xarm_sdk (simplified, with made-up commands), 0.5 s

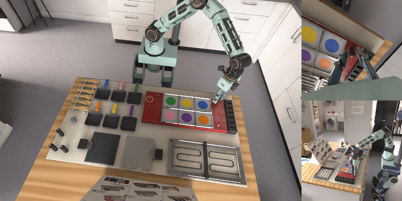R 396 418 85, 0 0 -100, -69 72 0, 36. Base. Camera 1036 79 892, -57 -5 -82, -13 99 4
arm.set_servo_cartesian([396.1, 418.2, 84.8, -180.0, 0.0, -136.2])
arm.set_gripper_position(219)
base.move(0.0, 0.0, 0.0)

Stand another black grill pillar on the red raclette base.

arm.set_servo_cartesian([397.3, 416.2, 121.9, -180.0, 0.0, -136.1])
base.move(-0.1, -0.2, 0.0)
